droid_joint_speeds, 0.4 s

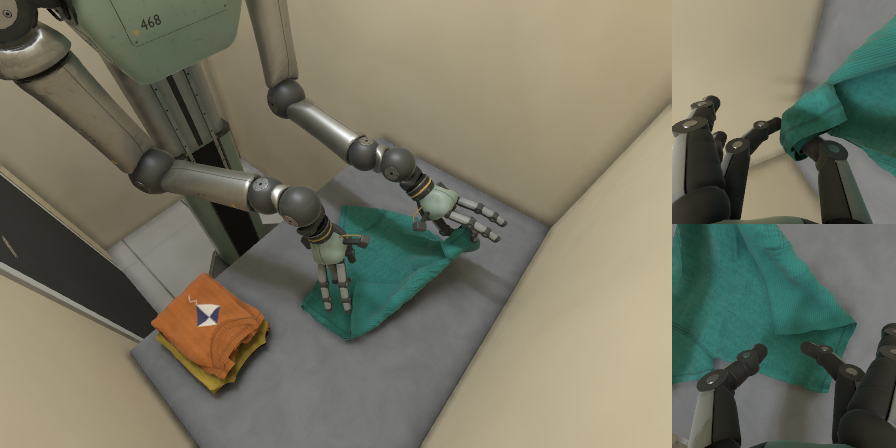R joints 4 -7 -23 95 10 -77 72, 540 -7 108, 35 20 -91, 50 -86 0, 38, tips 0 -29 145, 23 102 129, 0 27 146, -23 102 129. L joints 8 -8 -3 86 17 -34 -10, 708 214 161, 85 12 -52, -51 -8 -85, 0, tips 0 8 146, 23 -78 145, 0 -9 149, -23 -78 145. Torso joints 908. Base. Camera 757 -273 785, -39 41 -82, 74 67 -2

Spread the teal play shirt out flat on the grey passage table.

[0.13, -0.04, 0.09, -0.29, -0.27, 0.07, 0.11, 0.77, 0.000, 0.008, -0.002, 0.000, -0.001, 0.002, 0.000, -0.011, -0.002, 0.000, 0.002, 0.001, 0.00, 0.00, 0.00, 0.00, 0.00, -0.01, 0.00, 1.00, 0.000, 0.000, 0.000, 0.000, 0.000, 0.000, 0.000, 0.000, 0.000, 0.000, 0.000, 0.000, -0.002, 0.000, 0.000, 0.000]
